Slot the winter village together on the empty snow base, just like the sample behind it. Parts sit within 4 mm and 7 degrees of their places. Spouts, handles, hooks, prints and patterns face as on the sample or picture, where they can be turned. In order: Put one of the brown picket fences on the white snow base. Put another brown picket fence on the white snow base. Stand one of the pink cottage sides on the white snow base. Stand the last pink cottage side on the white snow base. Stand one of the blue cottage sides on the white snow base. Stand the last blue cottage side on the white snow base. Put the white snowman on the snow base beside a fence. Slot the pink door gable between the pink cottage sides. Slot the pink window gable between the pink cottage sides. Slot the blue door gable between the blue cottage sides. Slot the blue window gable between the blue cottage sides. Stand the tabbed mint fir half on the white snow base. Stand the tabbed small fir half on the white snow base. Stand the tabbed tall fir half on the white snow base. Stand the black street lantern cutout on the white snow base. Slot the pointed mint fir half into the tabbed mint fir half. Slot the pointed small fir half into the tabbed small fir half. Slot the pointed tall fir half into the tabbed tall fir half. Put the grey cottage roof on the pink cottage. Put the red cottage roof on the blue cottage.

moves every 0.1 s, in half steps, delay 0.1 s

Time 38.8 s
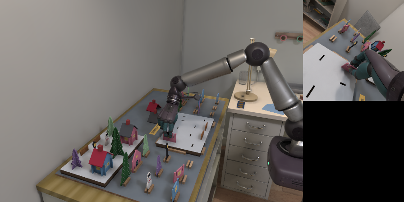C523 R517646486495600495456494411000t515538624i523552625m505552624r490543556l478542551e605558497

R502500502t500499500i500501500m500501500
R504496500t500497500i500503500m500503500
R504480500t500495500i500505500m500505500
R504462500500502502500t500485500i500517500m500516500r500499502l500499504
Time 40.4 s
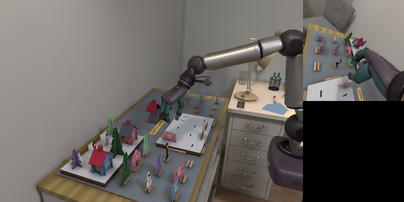C523 R518617469496600499412496453031t515524624i524569625m506570625r490541565l478540559e626543476

R509486408500554500500
R507492406500554500500
R509498406498554498500
R507504406498554498500
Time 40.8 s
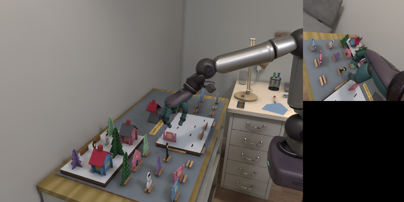C523 R519615455497600501402497480031t515524624i524569625m506570625r490540566l479539560e632542469

R507512408498554500500
R507518412500554500500
R507528416500554500500
R506538420500554500500
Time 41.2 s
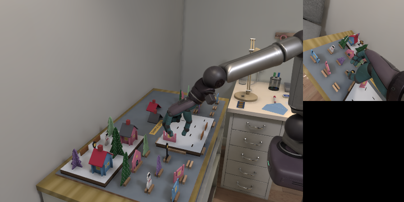C523 R520618441499600501400499508031t515524624i524569625m506570625r490540566l479539560e631542463

R504552428500556500500
R504564438498556500500
R503574452498554500500
R505578464498554500500
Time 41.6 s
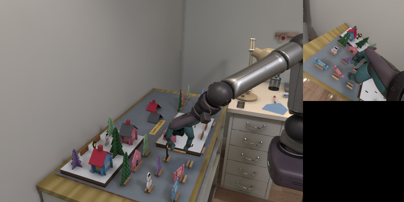C523 R520626430500600501407499536031t515524624i524569625m506570625r490540566l479539560e625544455

R503572478498554500500
R502562488500552500500
R502542496500538500500
hold
